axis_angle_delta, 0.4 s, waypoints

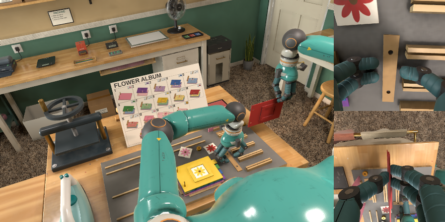R 444 -390 1084, 1 0 -100, -100 1 -1, 0, tips 0 -6 145, 12 7 146, -12 6 146. L 396 -143 897, 0 1 -100, -3 -100 -1, 27, tips 0 23 129, 12 -22 130, -12 -22 131. Base. Camera -157 262 1638, 78 -23 -59, -35 -93 -10

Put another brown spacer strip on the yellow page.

right position: 0.0 0.0 0.0; thumb: 0.0 2.2 -1.3; index: 0.0 -1.6 -0.8; middle: 0.0 -2.1 -1.2
left position: 0.0 0.0 -0.4; rotation: -0.70 -0.68 0.22 0.1; gripper: 2.5; thumb: 0.0 -0.4 0.0; index: 0.0 0.3 0.0; middle: 0.0 0.3 0.0
base: 0.0 0.0 0.0
